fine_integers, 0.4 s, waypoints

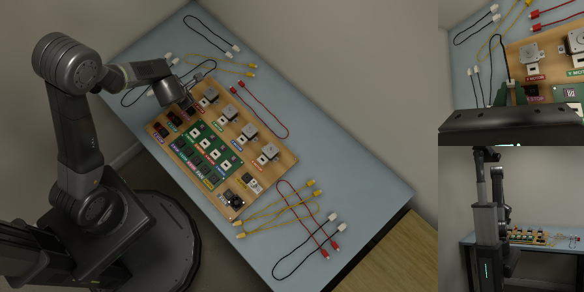R 526 123 87, 39 31 -87, -7 -93 -36, 16. Base. Camera 230 -498 1237, 20 32 -93, 74 -67 -7
52612,12261,8653,-27300,2039,-5372,1587,0,0,0

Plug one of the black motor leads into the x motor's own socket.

54794,8652,7296,-28449,845,-10622,0,7,-1,0
